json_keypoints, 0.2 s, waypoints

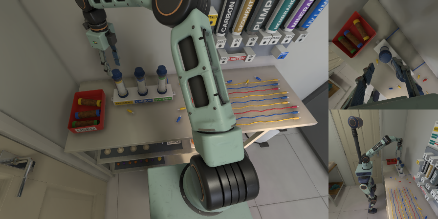R 569 288 259, 0 0 -100, 89 -46 0, 65. Base. Head -8 57. Camera -10 126 743, 54 -7 -84, -13 -99 0
{"arm": {"points": [568.7, 288.1, 379.3, 531.2, 307.9, 259.4, 606.3, 269.0, 259.3]}, "base": [0.0, 0.0, 0.000], "head": [-0.131, 0.994]}

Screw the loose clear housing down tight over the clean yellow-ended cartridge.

{"arm": {"points": [528.5, 289.0, 402.1, 490.4, 308.6, 282.3, 565.6, 269.7, 282.0]}, "base": [0.1, 0.1, 0.000]}
